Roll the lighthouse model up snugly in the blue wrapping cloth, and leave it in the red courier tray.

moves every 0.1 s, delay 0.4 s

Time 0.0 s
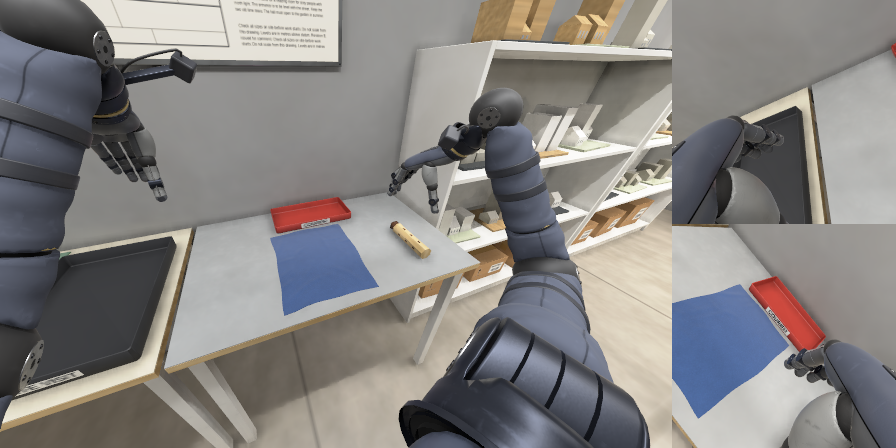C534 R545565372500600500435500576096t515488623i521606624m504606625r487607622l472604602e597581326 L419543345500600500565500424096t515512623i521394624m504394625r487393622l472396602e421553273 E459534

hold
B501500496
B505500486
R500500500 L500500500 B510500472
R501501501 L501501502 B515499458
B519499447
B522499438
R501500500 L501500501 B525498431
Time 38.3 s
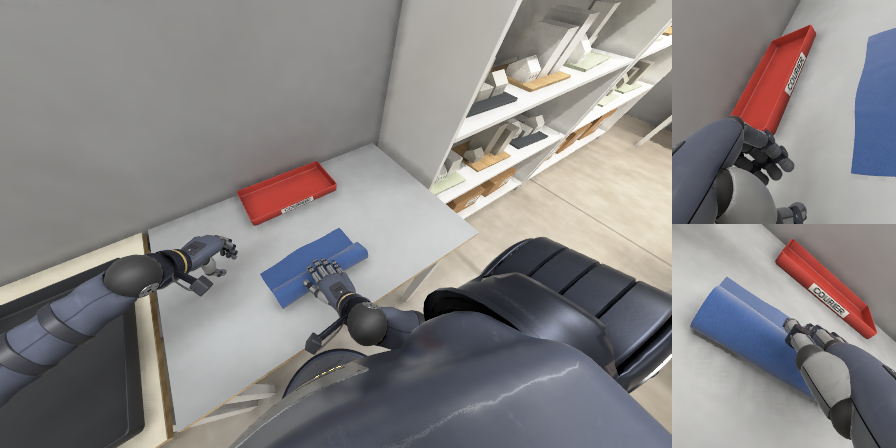C554 R495658301493599511451487586029t555604574i527643597m504653601r483645598l461620589e590624265 L428638318503599510473510404030t515476624i521430626m504431625r488430622l472428609e373586224 E471554

R485512523
R481512529m500500501r499498503
R479511533i500498503l500501499e477510524
R478511534
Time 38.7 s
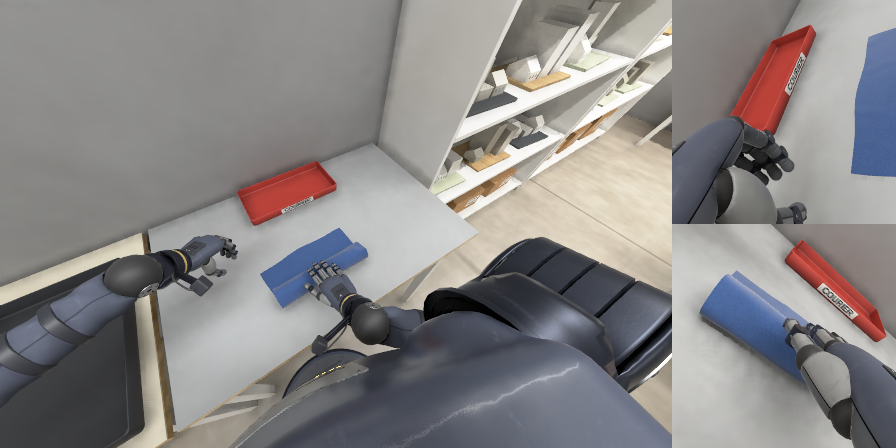C554 R495662302493599511447487583030t555604574i527645596m504653602r483646596l461620588e592622268 L427638318503599510473510404030t515476624i521430626m504431625r488430622l472428609e373586224 E471554

R478510534i500499500r500499500l500500499
R479510534
R479511534500500500500t500498504i500501499r500501499
R479511534503500501500r500501499l499501498
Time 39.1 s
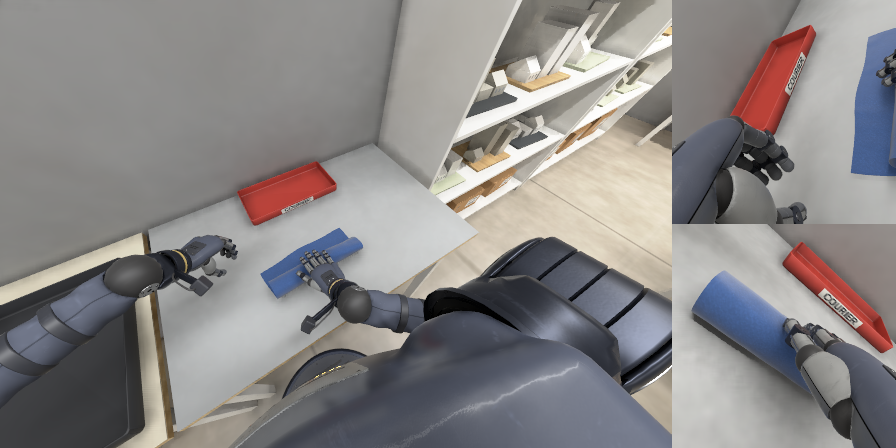C554 R487666314493599513447485583030t555604574i526644597m504654602r482645597l460624583e585627275 L428638318503599510473510404030t515476624i521430626m504431625r488430622l472428609e373586224 E471554

R479512533504500501500t500498504l499501498e479502517
R479511533504500501500t500498504i500500499l500501498
R480511534504500501500i500501498l500502497
R480511534504500501500t499500502i500500499
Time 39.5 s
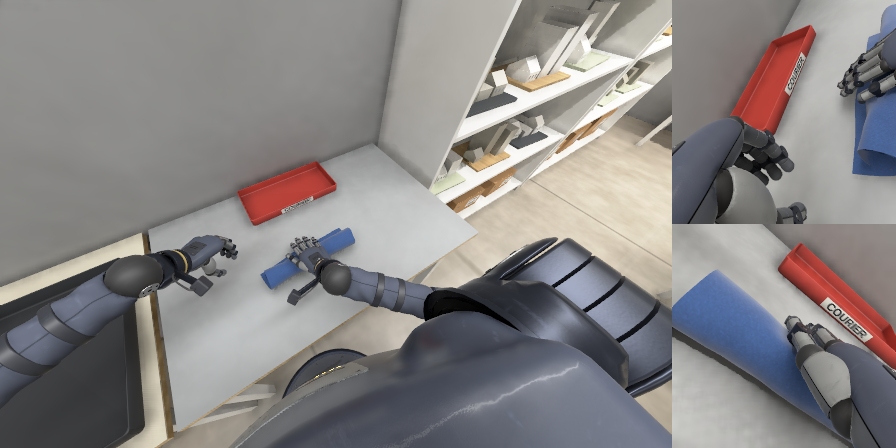C554 R478668329491599512447485583028t556605572i526643597m504653602r482645597l460623586e574629283 L428638318503599510473510404030t515476624i521430626m504431625r488430622l472428609e373586224 E471554

R482504531504500501500i500499501
R487496524503500501500t500500499i500499501
R498477509501500500500t498501500
R509459493498500499500t500501498e510494510
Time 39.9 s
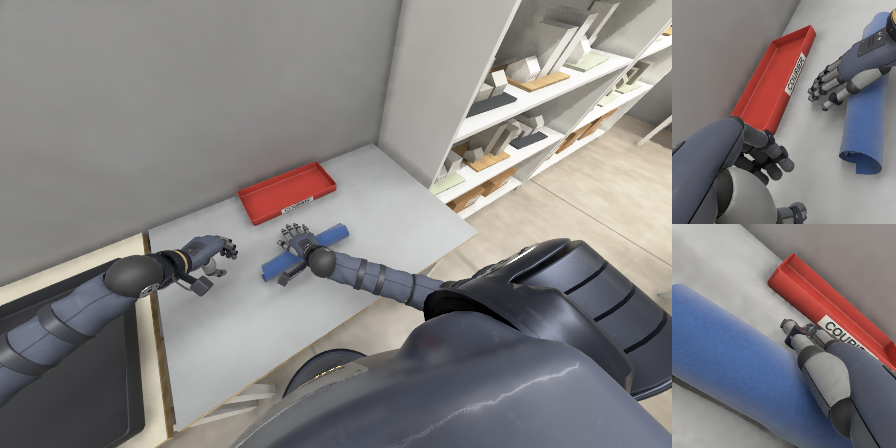C554 R468670343487598518447478582031t556603576i527644596m504653602r482645597l461622587e565630291 L427638318503599510473510404030t515476624i521430626m504431625r488430622l472428609e373587224 E471554

R519454481496500497500e517493509
R522457477495500496500
R520466480495500496500
R515476485496500497500
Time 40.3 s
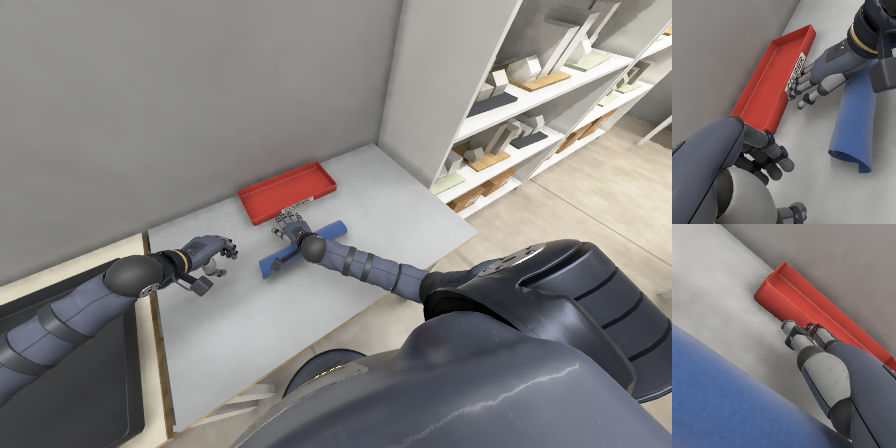C554 R463667352486597521448475582030t555603576i526643597m504653602r482645597l461622587e559629295 L428638317503599510473510404030t515476624i521430626m504431625r488430622l472428609e373586224 E471554

R509488491
hold
hold
hold
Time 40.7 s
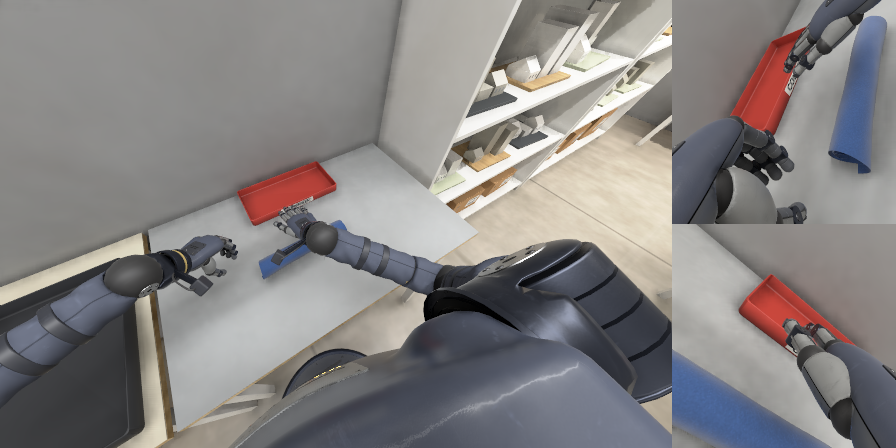C554 R471649344491598515447482583029t555604575i526643597m504653602r482645597l461622587e565627298 L428638318503599510473510404030t515476624i521430626m504431625r488430622l472428609e373586224 E471554

R499499500
hold
Rt503498501i500499502l499502498
Rt519481511i498491510m500493506r501498502
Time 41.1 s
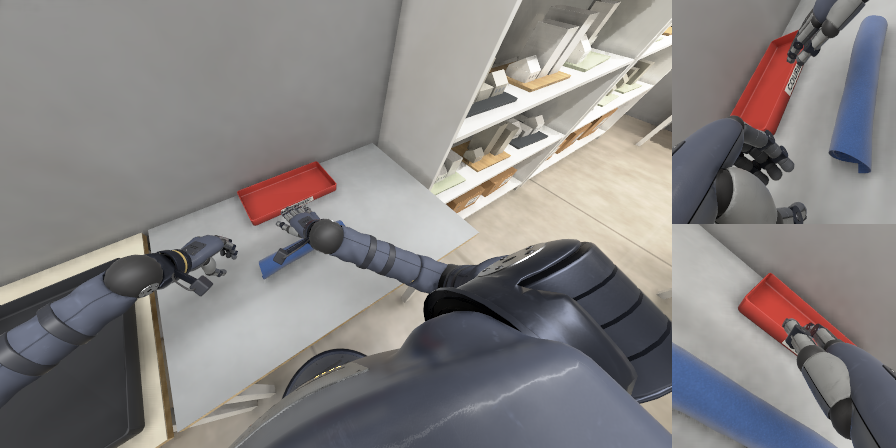C554 R474646342492599513447485583029t555604575i526643597m504653602r482645597l461622587e566627298 L428638318503599510473510404030t515476624i521430626m504431625r488430622l472428609e373586224 E471554

Rt522453530i496478520m500481515r502489511l501499502
Rt500425543i496470522m500466519r504476519l505495507
Rt456411539i497472517m499468515r504470519l509487513
Rt442430521m499477508r503480511l509486513
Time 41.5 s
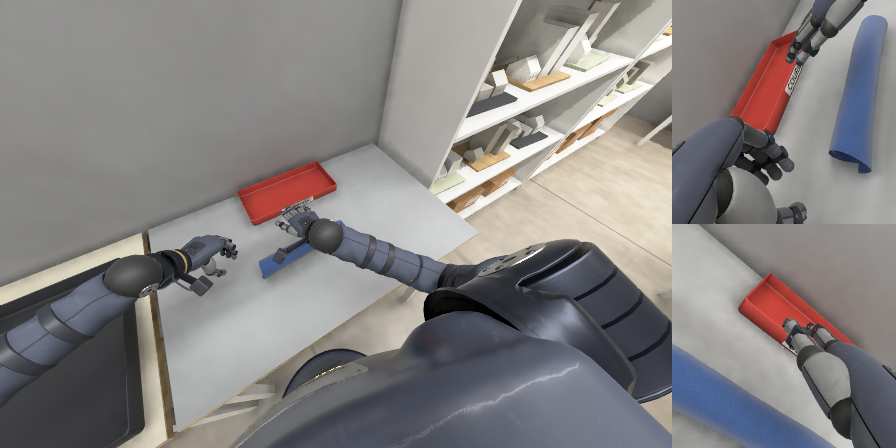C554 R473646342492599513447485583030t556603575i526643597m504653602r482645597l460622586e566627298 L428638318503599510473510404030t515476624i521430626m504431625r488430622l472428609e373586224 E471554

Rt460463505m500486503r502485506l506490508
Rt484482497
Rt491492497l502497502
R499505500500499500500t493507500i499492501m500490500r500490500l502492505
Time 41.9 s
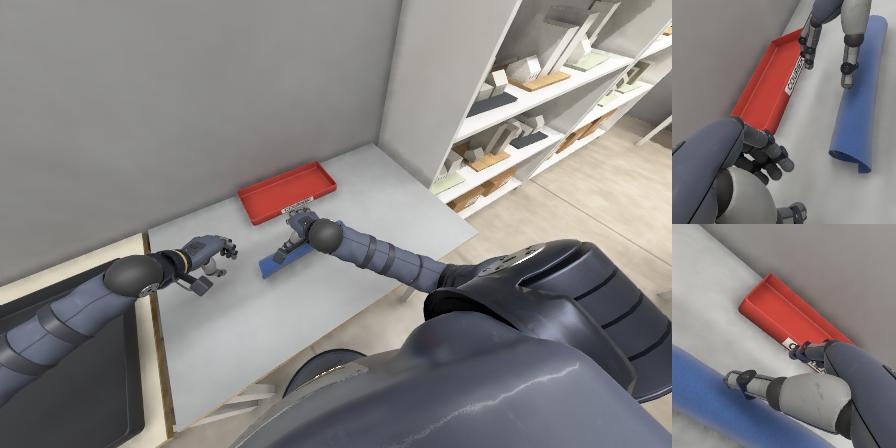C554 R473646342492599513447485583072t562529620i522613621m504620622r486622616l465617592e566627298 L428638318503599510473510404030t515476624i521430626m504431625r488430622l472428609e373586224 E471554

R496514501500498500500t495515501i499488501m500488500r500488500l501489506
R495522501499498500500t499515501i500487501m500488500r500489500
R496526501t500511500i500488500m500488500r500488500l501493503
R498524500500499500500t500510500i500488500m500488500r500488500l501493503
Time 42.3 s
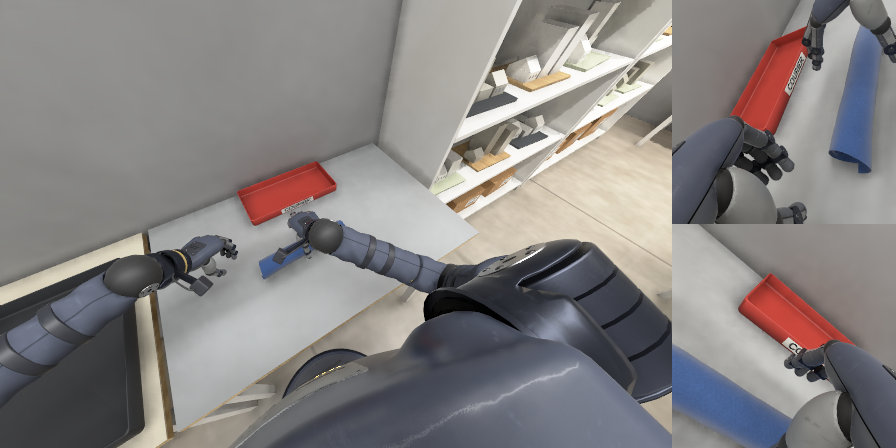C554 R473646342492599513447485583096t520489624i522606624m504607625r488607622l471606601e566627298 L428638318503599510473510404030t515476624i521430626m504431625r488430622l472428609e373586224 E471554

R500519499t500511500i500489500m500488500r500489500l500486502
R501512499t500511500i500489500m500488500r500488500l500485501
R500505500t500509500i500488500m500488500r500488500l500489500
Rt500509500i500488500m500488500r500488500l500489500
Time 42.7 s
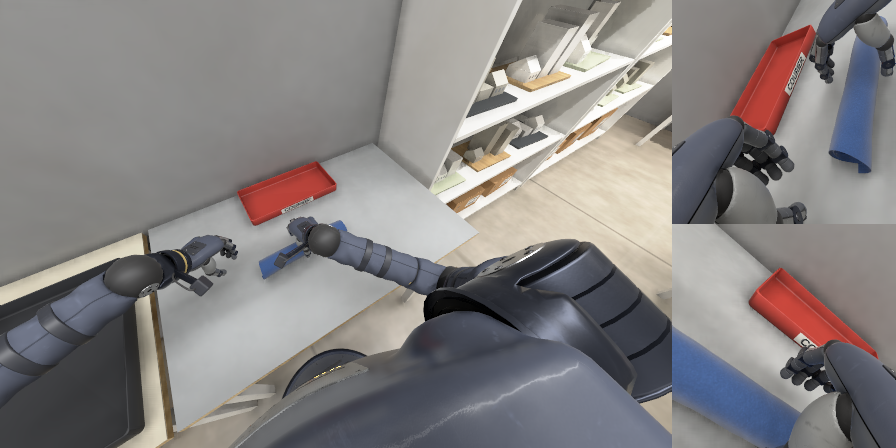C554 R472654342492599512445486582070t515506625i521590626m504592625r488592622l472595607e566627297 L428638318503599510473510404030t515476624i521430626m504431625r488430622l472428609e373586224 E471554

Rt500498500i500487500m500487500r500488500l500489500
Rt500511498i500494499m500497499r500494499l500495500
Rt501526495i500489497m500495498r500496499l500498500
R501502499t502537491i500486495m500495497
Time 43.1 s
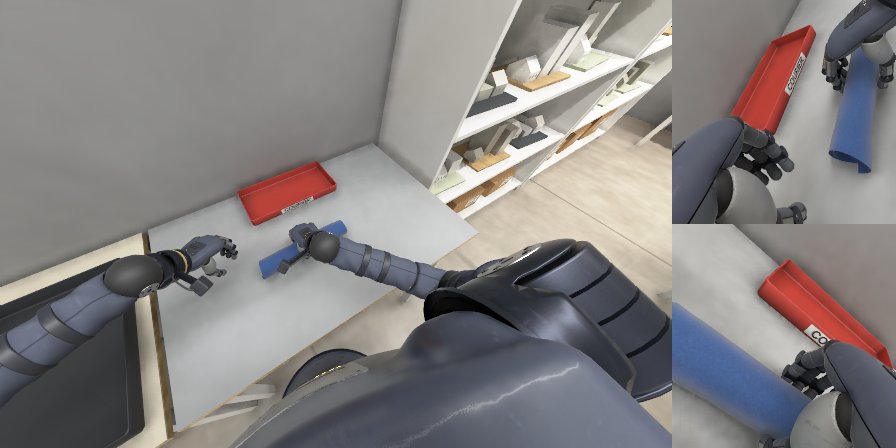C554 R472660342492599512444485582045t515516625i521577626m504577626r488577622l473578609e567628295 L428638318503599510473510404030t515476624i521430626m504431625r488430622l472428609e373586224 E471554

Rr500495499
Rm500492497
hold
Rt500535491i499483496l500498500
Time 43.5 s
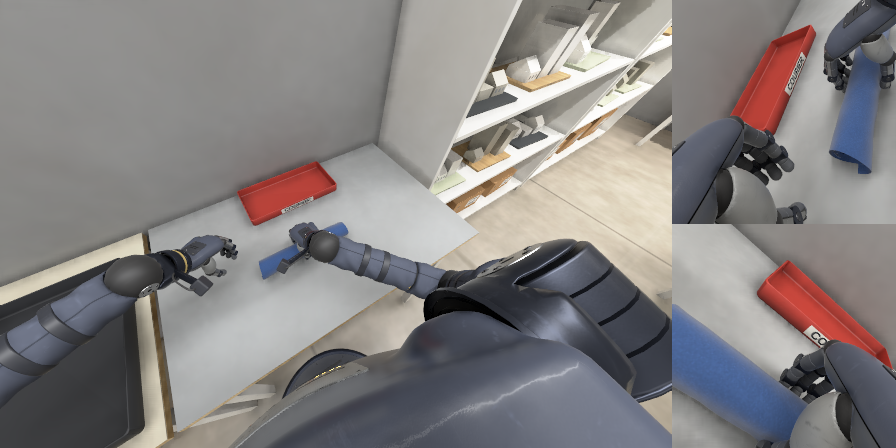C554 R472660342492599512444485582045t516512625i521572626m504572626r487571622l472570609e567628295 L428638318503599510473510404030t515476624i521430626m504431625r488430622l472428609e373586224 E471554

hold
Ri500482496
Rm501491498
hold
Rl501498500
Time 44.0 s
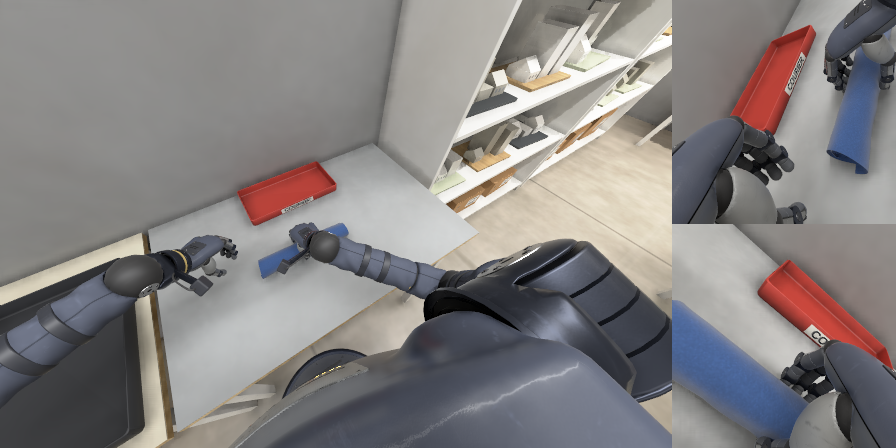C554 R472660342492599512444485582044t517514625i521573625m504573625r487572622l472570609e567628295 L428638318503599510473510404030t515476624i521430626m504431625r488430622l472428609e373586224 E471554

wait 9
R500488500 L496493491
R499474501e498496510 L491486482
R498459504e494494517 L486478472
R497454507e490493520 L484475467
R493461521502500502500 L486478471
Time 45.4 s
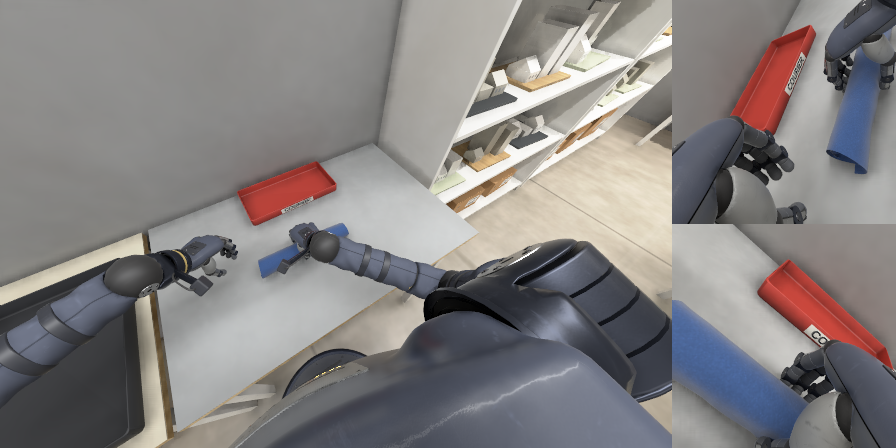C554 R472660342492599512444486582044t518514625i521573626m504572625r487572622l472570610e567628295 L427638317503599510473510404030t515476624i521430626m504431625r488430622l472428609e373586223 E471554

R488475536504500503500l500498500 L490484479
R485489545505500503500 L495492490
R484496548505500503500
R484500549505500504500 L500500500
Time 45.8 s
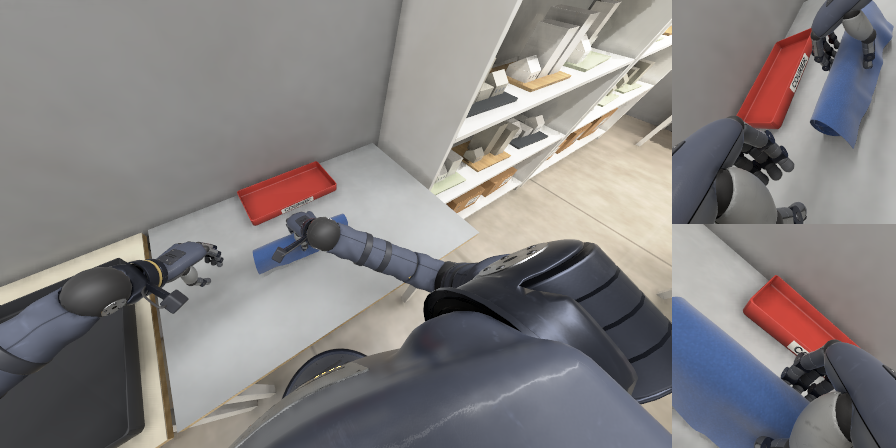C554 R471646344492599512444485582044t518514625i521573626m504572625r487571622l473569610e565626301 L422630307503599510473510404030t515476624i521430626m504431625r488430622l472428609e369579212 E471554

R484500548505500504500
R484499548506500503500t500536491
R483499548506501504500e481489518
R483500548505501504500
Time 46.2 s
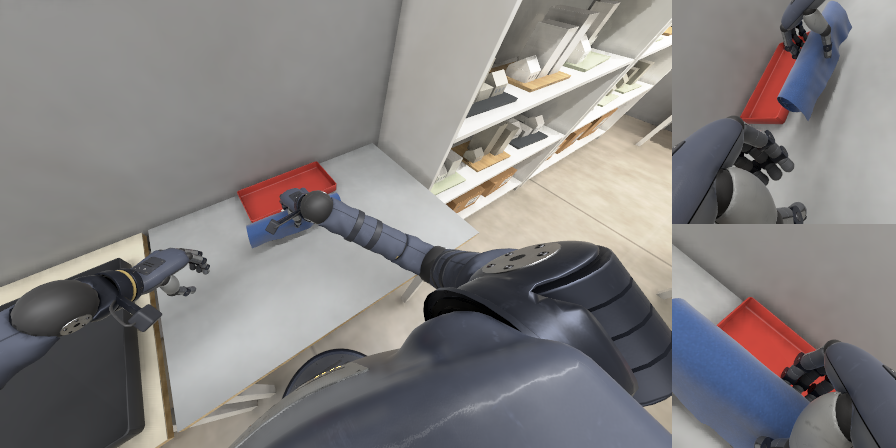C554 R465639361488598518445478580044t518514625i521573626m504572625r487571622l472569610e558622309 L420625301503599510473510404030t515476624i521430626m504431625r488430622l472428609e368575206 E471554

R484500548505500504500
R484499547505500503500m500491497
R485499545505500503500
R487499537505500503500
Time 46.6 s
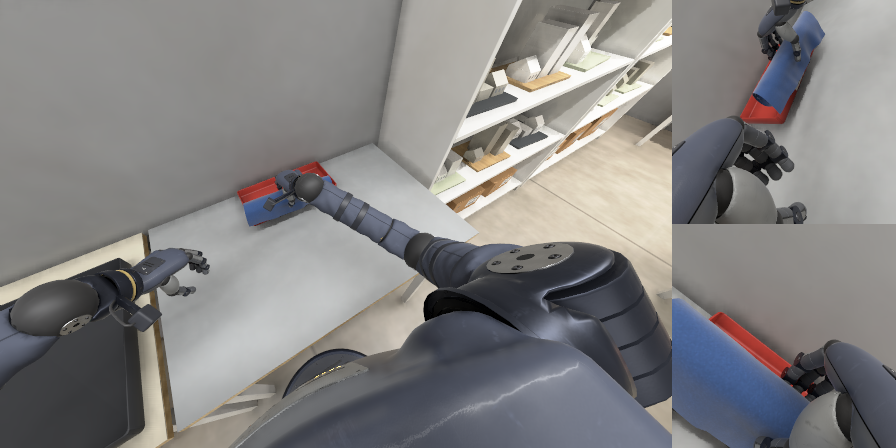C554 R458639382483595525446469579044t519514625i521573626m504572625r487571622l472569610e550618316 L420625301503599510473510404030t515476624i521430626m504431625r488430622l472428609e368575206 E471554

R491500527504500502500
R495499514r501495499
hold
hold
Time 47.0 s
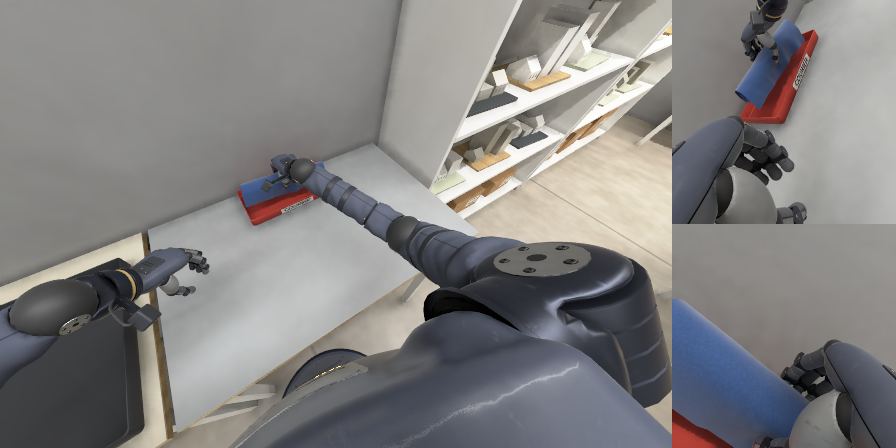C554 R450639405478592532448461576044t519514625i521573626m504572625r487571622l472569610e537610324 L420625301503599510473510404030t515476624i521430626m504431625r488430622l472428609e368575206 E471554

hold
R501500500
hold
hold
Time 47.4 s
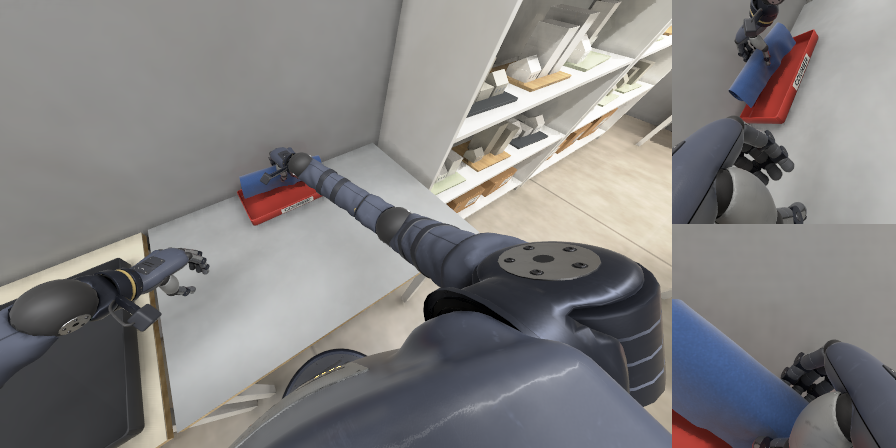C554 R448639410477591534449459575044t519514625i521573626m504572625r487571622l472568610e535608325 L420625301503599510473510404030t515476624i521430626m504431625r488430622l472428609e368575206 E471554

hold
hold
hold
hold
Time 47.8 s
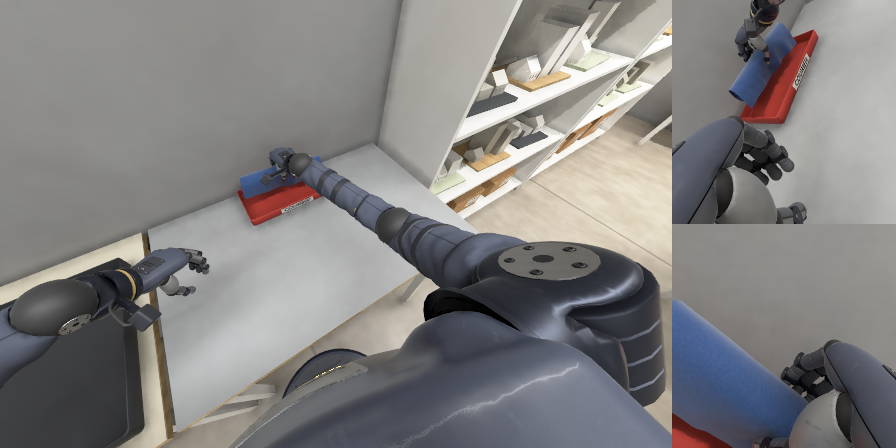C554 R448639410477591534449459575044t519514625i521573626m504572625r488571622l472568610e535609325 L420625301503599510473510404030t515476624i521430626m504431625r488430622l472428609e368575206 E471554

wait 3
R499511501501501499500
R499523502502501498500
R499529501502501497500
R501527499
R504523493
R508517488
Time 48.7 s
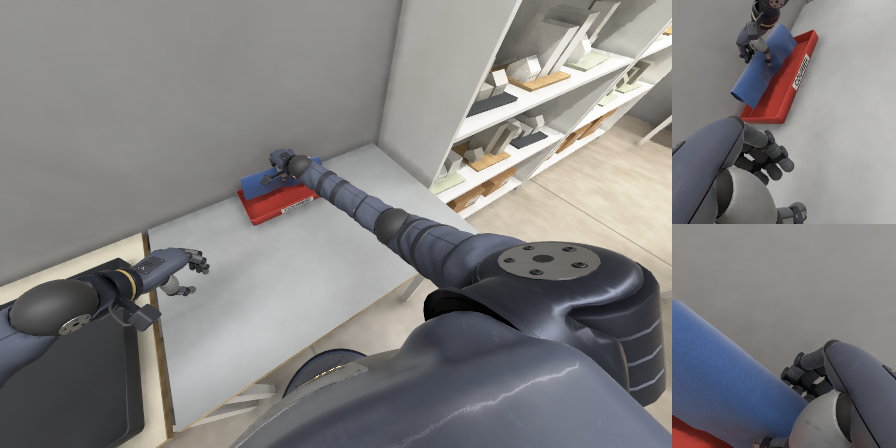C554 R448644411479591536449458575044t519514625i521573626m504572625r488570622l472568610e533609324 L420625301503599510473510404030t515476624i521430626m504431625r488430622l472428609e368575206 E471554

R510510485
R510509485
R508507487
R505506491
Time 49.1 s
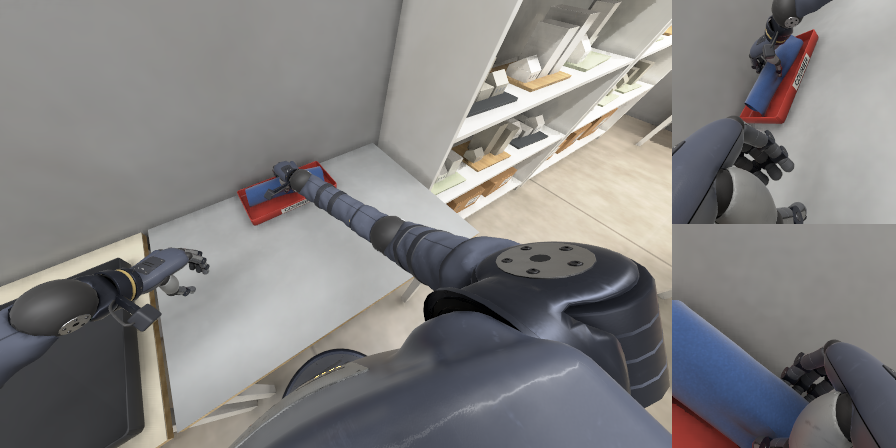C554 R449654409480591537448458575044t519514625i521573626m504572625r488570622l472568610e531612321 L420625301503599510473510404030t515476624i521430626m504431625r488430622l472428609e368575206 E471554

R503503496
hold
hold
hold
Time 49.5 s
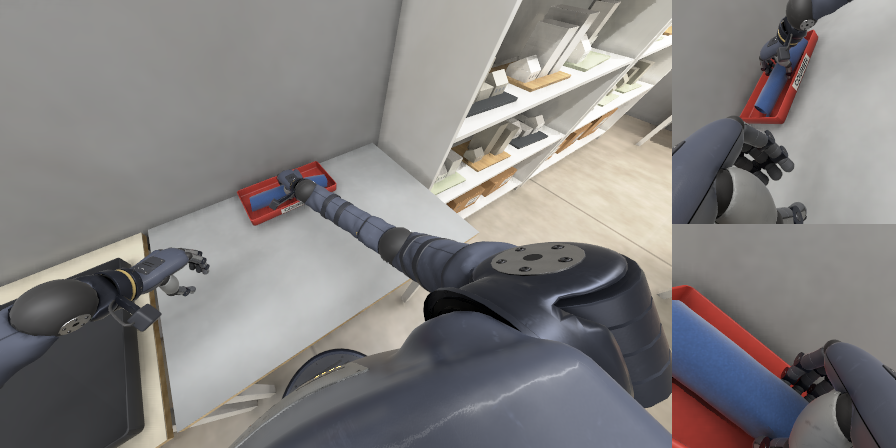C554 R453657403480591537449458575044t519514625i521573626m504572625r488570622l472568610e536617317 L420625301503599510473510404030t515476624i521430626m504431625r488430622l472428609e368575206 E471554

hold
hold
hold
R500501500
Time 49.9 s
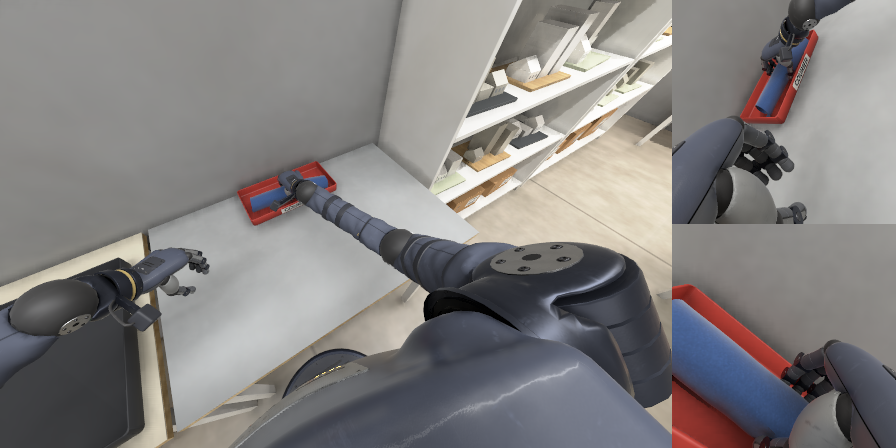C554 R453657403480591537449458575044t519514625i521573626m504572625r488571622l472568610e537617316 L420625301503599510473510404030t515476624i521430626m504431625r488430622l472428609e368575206 E471554

hold
R500501500
hold
R500501500t498536491
